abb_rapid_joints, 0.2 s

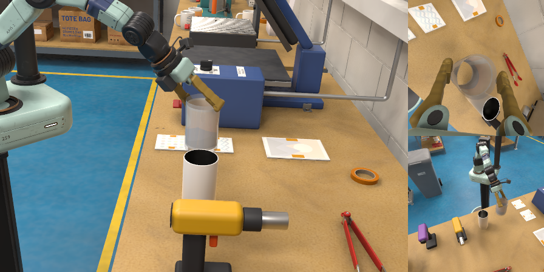R joints -37 33 84 31 29 103, 405 327 1084, 33 56 -76, 94 -10 33, 89. Torso joints 793. Camera 1085 -384 1479, -62 65 -44, 71 70 6
MoveAbsJ [-36.7,33.1,83.7,31.3,28.5,103.3], vmax, fine, tool0;
g_MoveTo 89.1;
Set_torso [792.6];

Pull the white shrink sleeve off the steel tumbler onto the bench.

MoveAbsJ [-36.7,38.4,88.9,45.1,20.3,88.2], vmax, fine, tool0;
g_MoveTo 82.0;
